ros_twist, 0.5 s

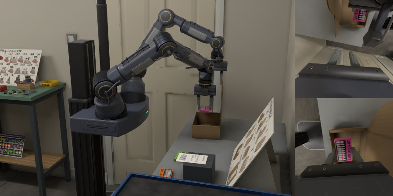R 483 115 115, 0 0 -100, 99 11 0, 49. L 521 267 216, 0 0 -100, -99 -12 0, 35. Base. Camera 774 -1660 684, -31 91 -28, 95 32 -3

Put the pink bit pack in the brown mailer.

right_twist: {linear: {x: 0.013, y: 0.000, z: -0.134}, angular: {x: 0.00, y: 0.00, z: -0.02}}
right_gripper: {position: 0.044}
left_twist: {linear: {x: 0.000, y: 0.000, z: 0.000}, angular: {x: 0.00, y: 0.00, z: 0.00}}
left_gripper: {position: 0.035}
cmd_vel: {linear: {x: 0.000, y: 0.000}, angular: {z: 0.000}}
